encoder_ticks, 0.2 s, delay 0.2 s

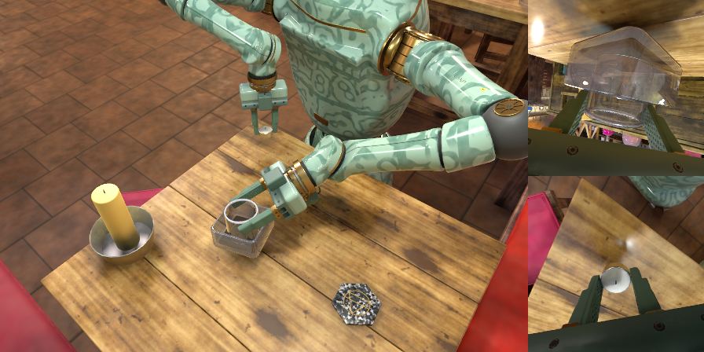R joints 128 12 -103 123 -107 81 -152, 394 17 55, 5 10 -99, -84 54 2, 37. L joints -45 119 44 127 14 -44 105, 625 225 89, 85 -31 -41, 39 91 12, 67. Torso joints 135. Camera 878 628 690, -42 -55 -72, -77 63 -2
3502,2182,879,3445,826,2970,324,37,1541,3401,2547,3499,2213,1542,3243,67,135

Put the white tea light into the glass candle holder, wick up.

3465,2203,912,3394,721,2847,352,34,1585,3414,2499,3527,2217,1432,3150,57,135
